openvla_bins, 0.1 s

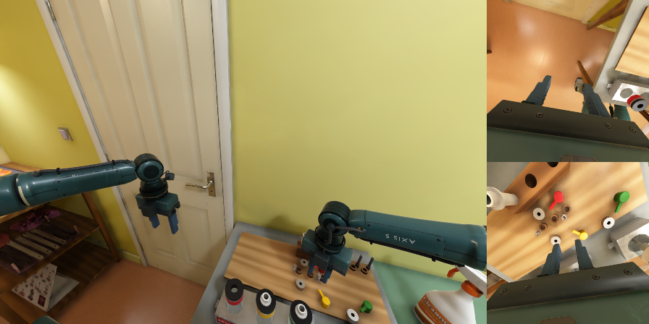R 216 321 468, 0 91 41, 76 27 -59, 28. L -247 202 511, 0 91 42, 95 13 -28, 62. Base. Camera 589, 0 -91 -42

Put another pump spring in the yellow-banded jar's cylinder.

133 133 137 129 124 127 65 128 128 128 128 128 128 145 128 128 128
